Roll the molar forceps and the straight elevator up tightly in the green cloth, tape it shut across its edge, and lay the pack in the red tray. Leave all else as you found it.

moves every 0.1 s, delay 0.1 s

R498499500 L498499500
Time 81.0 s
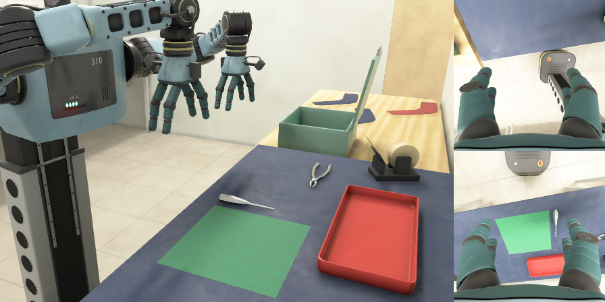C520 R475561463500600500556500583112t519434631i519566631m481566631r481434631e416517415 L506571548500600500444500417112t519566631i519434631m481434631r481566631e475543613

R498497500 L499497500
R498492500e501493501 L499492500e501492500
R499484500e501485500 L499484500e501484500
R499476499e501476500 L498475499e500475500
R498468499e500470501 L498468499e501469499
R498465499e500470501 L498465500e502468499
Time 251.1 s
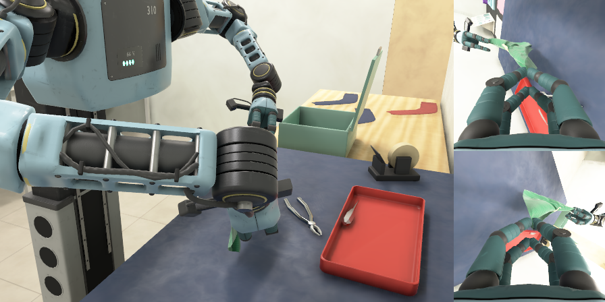C520 R510576388511566574479429567000t521497631i519509634m481505632r481496632e428528346 L518580471488555417487582556000t518502631i519491633m481496632r481504632e500516581

L498499500
hold
hold
hold
L499499500
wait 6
R499492503 L499509496
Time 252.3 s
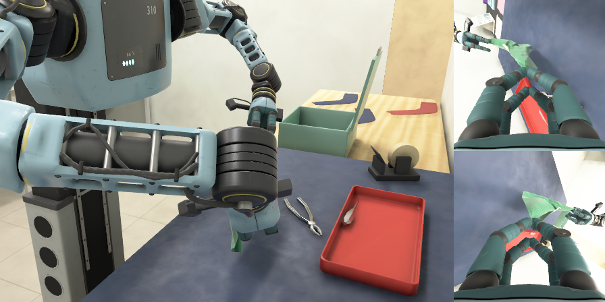C520 R510576388511566574479429567000t521497631i519509634m481505632r481496632e428528346 L518579470488555417487582556000t518502631i519491633m481496632r481504632e500516580

R499483506 L500519490e529493483
R499475509e500497499 L500529486e538497477
R499471511e500491498 L501533483e537506474
R499470512 L500534481e532515474
R499469513 L499533479e527521475
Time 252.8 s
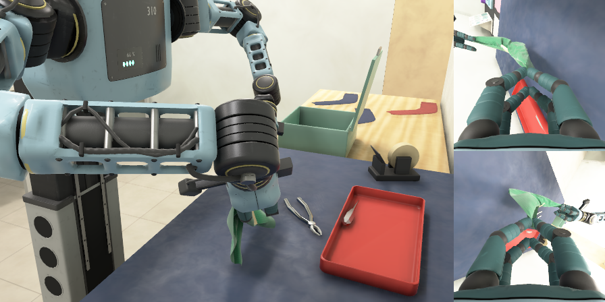C520 R510568392511567574479429567000t521497631i519509634m481505632r481496632e428526345 L519590465488555418487581556000t518502631i519491633m481496632r481504632e513516572

R499470514498499500500 L498532478501499500500e525522474
R499471514496499500500 L498529476502498501500
R499472514492498499500 L497526475504497502500
R499473515489497499500 L497523474506497502500
R500474515486496499500 L497520474507496503500
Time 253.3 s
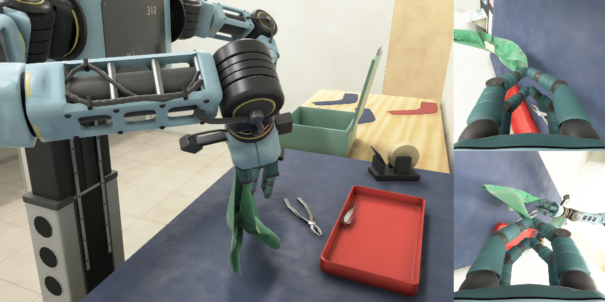C520 R510556397510572569478434572000t521497631i519509634m481505632r481496632e429522344 L518601455489558419484579559000t518502631i519491633m481496632r481504632e524523560

R500475516485496499500 L497519473508496503500i500548455
R500475516485496499500 L497518473508496503500
R499475516485496499500 L496517473508496503500
R499476516486496499500 L496516473508496503500
R499479515487497499500 L496514475507496502500t500469476i500548457m500544458r500456458
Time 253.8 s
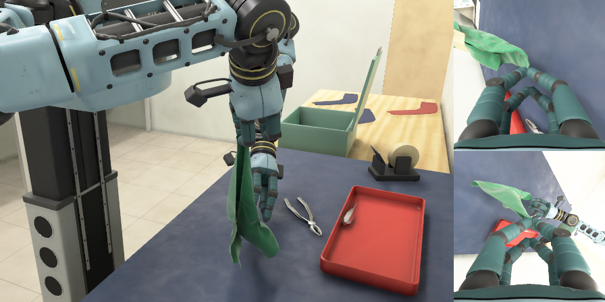C520 R510547403508584553473451583000t521497631i519509634m481505632r481496632e437517345 L517609444490565425477572566000t518502631i519491633m481496632r481504632e535520539

R499485511491498499500 L497510483505497501500t500478484i500539470m500535471r500465471
L497505491t500498496i500515490m500511491r500490491
Lt500512500i500495497m500490498r500510498
Lt500516502i500492498m500488500r500512500
Lt500516502i500490499m500489501
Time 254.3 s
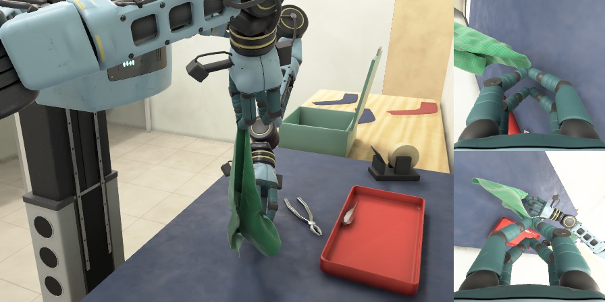C520 R510543405507588546471458586000t521497631i519509634m481505632r481496632e441515346 L516612439491568428474569568007t518512630i519489631m481490630r481511630e537518529

Lt500507501i500493501
Lt500501500i500498500r500503500
L500499502t500499500i500499500m500498500r500502500
L500496509
L501493517
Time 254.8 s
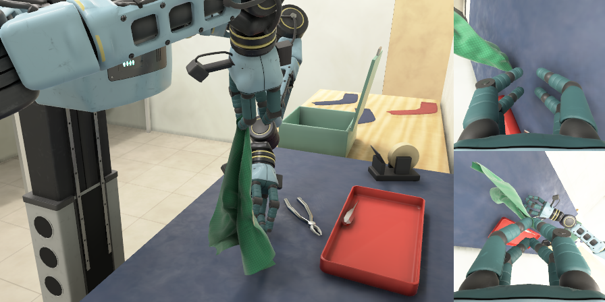C520 R510543405507588546471457586000t521497631i519509634m481505632r481496632e441515346 L516612440491568428474569568020t518518631i519482631m481483631r481517631e537518529

L502490522
L502488523500499502500
L502488519499496509500
L501490515499491518500
L501491510499487526500
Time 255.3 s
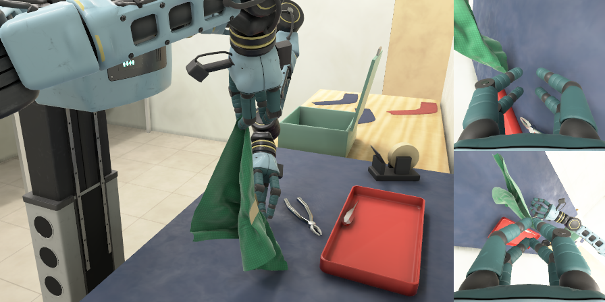C520 R510543405507588547471457586000t521497631i519509634m481505632r481496632e441515346 L517607448488567427466567567020t518518631i519482631m481482631r481518631e535516541

L501492508498485530500
L502491507498485531500e481524532
L502491507498484531500e478527532
L502491508498484530500e478524529
L502492508499484530500e478524525
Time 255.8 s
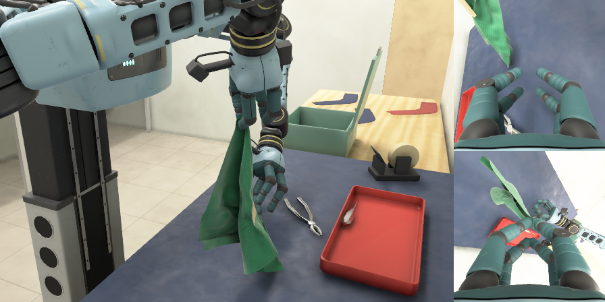C520 R510543405507588547471457586000t521497631i519509634m481505632r481496632e440515346 L518604450478558422429545554020t518518631i519482631m481482631r481518631e528524553

L502491507498484531500e479521522
L502491507498484531500e480519519
L502491506498484531500e481518516
L501491506498485529500e482516514
L500494505498489521500
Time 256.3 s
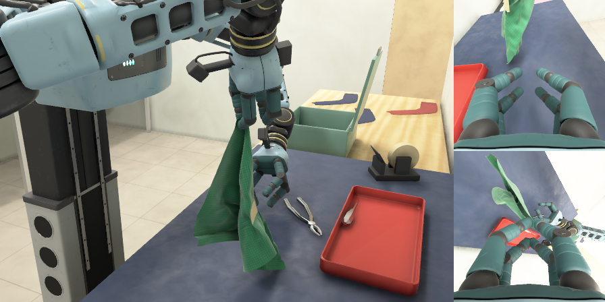C520 R510543405507588546471457586000t521497631i519509634m481505632r481496632e441515346 L519600453473546416407510535020t518518631i519482631m481482631r481518631e520532561

hold
L499498501
hold
hold
L499500500500500500500
R498499501499497498500
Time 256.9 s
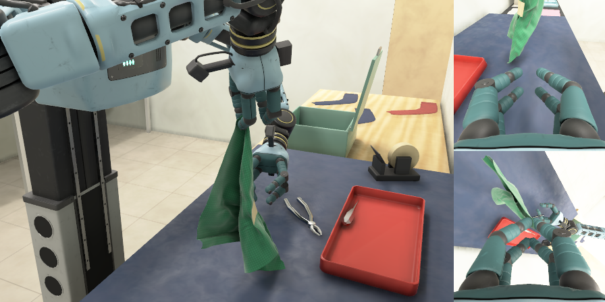C520 R510543405507588546471457586000t521497631i519509634m481505632r481496632e441515346 L519599453473542414405501530020t518518631i519482631m481482631r481518631e518533563

R497497502499491496500
R497496503499486493500
R496496504499483492500 L499499500
R496496504499482491500t498532476e503497501
R496496504499481491500i500449451
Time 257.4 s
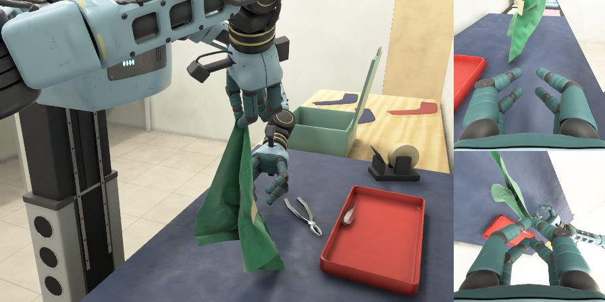C520 R510542406507588546456461581000t520497631i519509634m481505632r481496632e441515346 L519599453473542414405501530020t518518631i519482631m481482631r481518631e518533563

R496495504499481491500
R496495505499481491500
R495495505498481491500
R495495504498481491500
R495495504498482491500
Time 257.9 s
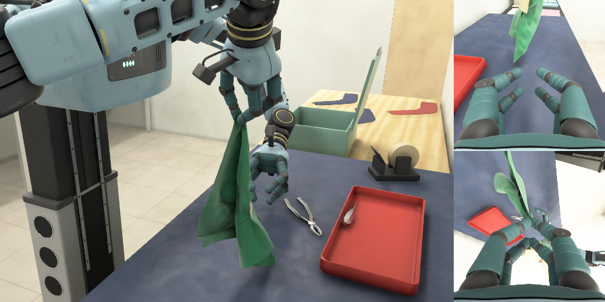C520 R508541408505589546432470566000t520497631i519509634m481505632r481496632e442514346 L519599453473543414405501530020t518518631i519482631m481482631r481518631e518533563

R496495504499482491500
R496495505499481491500
R496496504499481491500
R495496504499481492500
R495496504499482492500
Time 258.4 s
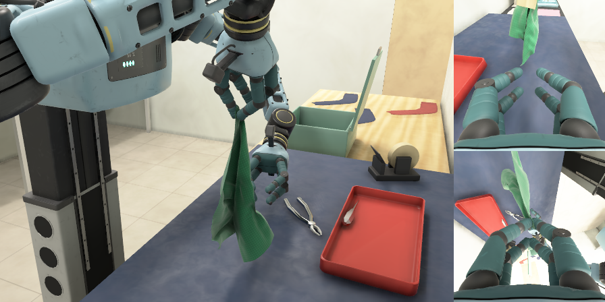C520 R507539409505589546414480546000t520498631i519509634m481505632r481496632e443515347 L519599453473543414405501530020t518518631i519482631m481482631r481518631e518533563

R495495505499482491500
R496495505499481491500
R496495504499481491500e503498501
R496496504499481491500
R496496503499485492500
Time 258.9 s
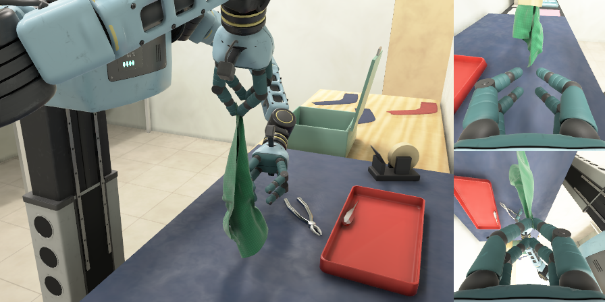C520 R506537411503589545403492523000t519498631i519509634m481505632r481496632e444515347 L519599453473543414405501530020t518518631i519482631m481482631r481518631e518533563

R497498503499490495500
hold
R498499501
hold
hold
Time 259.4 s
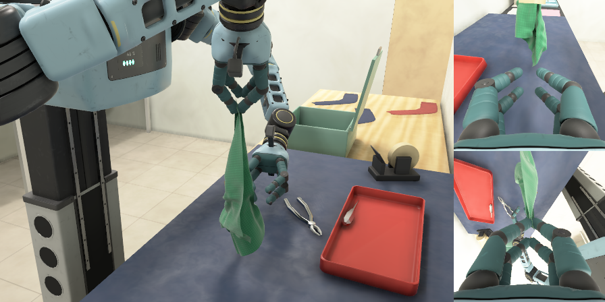C520 R505537412503589545401498511000t519497631i519509634m481505632r481496632e444515347 L519599453473542414405501530020t518518631i519482631m481482631r481518631e518533563

hold
hold
hold
hold
L491501493499493500500
L483503485498486500500
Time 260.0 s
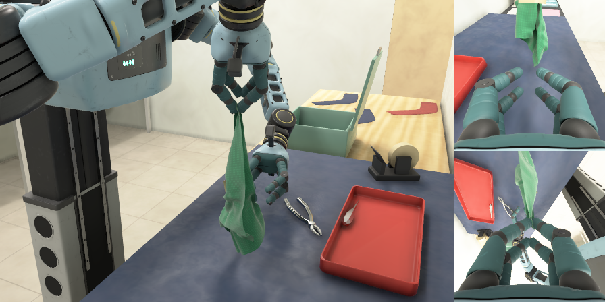C520 R505537412503589545401498512000t519497631i519509634m481505632r481496632e444515347 L519599453474542413404501529020t518518631i519482631m481482631r481518631e518533563

L476504478496480500500
L473504476496477500500
L473504476496476500500
L473504476496475500500e458548498
L474504476496475500500e453550493
